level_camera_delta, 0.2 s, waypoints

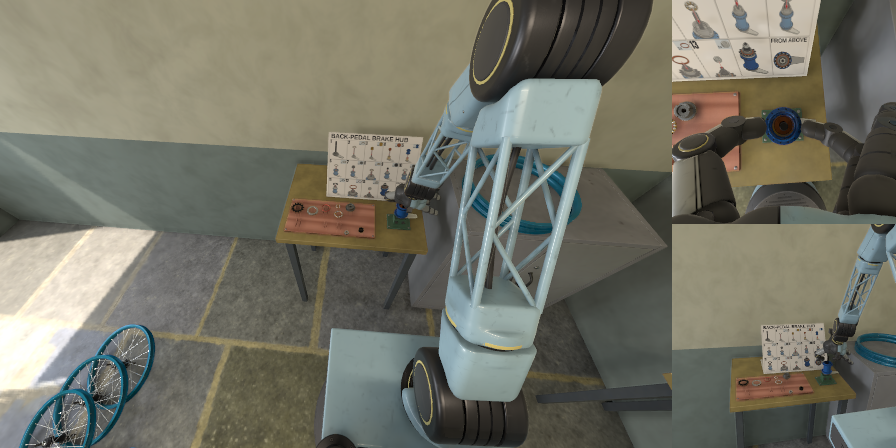R 278 739 680, 10 84 53, 98 0 -19, 42, tips 0 -34 158, 30 122 159, 0 32 161, -30 122 159. Camera 867, 0 79 61, 100 0 0

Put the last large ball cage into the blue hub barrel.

R492440501500501500501t500500500i500503497m500499500r500504497
